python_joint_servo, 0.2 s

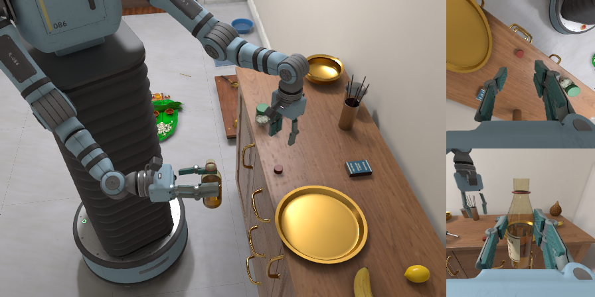R joints 40 -14 28 96 -52 63, 558 120 223, 47 88 0, 88 -47 0, 47. L joints 48 25 51 17 -102 85, 485 407 168, 0 0 -100, -98 -18 0, 51. Torso joints 465. Camera 1111 -182 1022, -58 35 -74, 52 85 0
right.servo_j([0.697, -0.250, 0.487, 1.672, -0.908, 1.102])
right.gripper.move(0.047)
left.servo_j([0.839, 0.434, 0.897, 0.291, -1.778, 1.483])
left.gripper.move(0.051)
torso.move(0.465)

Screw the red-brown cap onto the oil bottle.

right.servo_j([0.694, -0.250, 0.493, 1.669, -0.908, 1.105])
right.gripper.move(0.041)
left.servo_j([0.837, 0.435, 0.900, 0.290, -1.778, 1.484])
